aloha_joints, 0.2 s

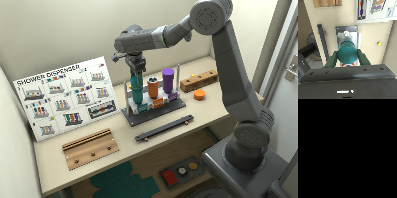R joints -28 36 75 0 69 123, 560 196 221, 0 0 -100, 100 -8 0, 58. Torso joints 511. Base. Camera -230 614 907, 63 -39 -67, -54 -84 -3
[-0.493, 0.628, 1.302, 0.004, 1.212, 2.139, 0.52, 0.511, 0.000, 0.000, 0.000]

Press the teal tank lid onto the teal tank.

[-0.493, 0.633, 1.309, 0.004, 1.199, 2.139, 0.43, 0.511, 0.000, 0.000, 0.000]
